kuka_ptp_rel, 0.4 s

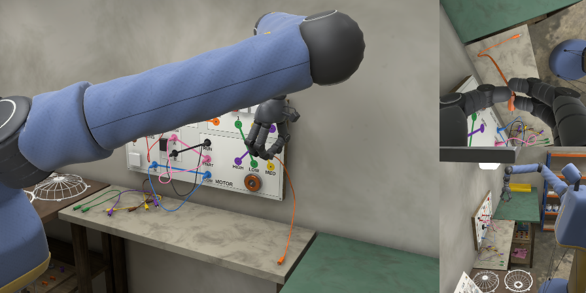R joints 125 60 -117 105 -84 21 -27, 711 -445 1123, 2 12 -99, -94 34 2, 0, tips 0 -13 158, 15 2 160, -15 12 160. Torso joints 700. Base. Camera -398 -933 1526, 83 48 -29, 50 -87 -1

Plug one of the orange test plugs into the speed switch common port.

PTP_REL {A1 13.75, A2 -2.36, A3 -5.67, A4 1.74, A5 0.30, A6 1.76, A7 40.21}
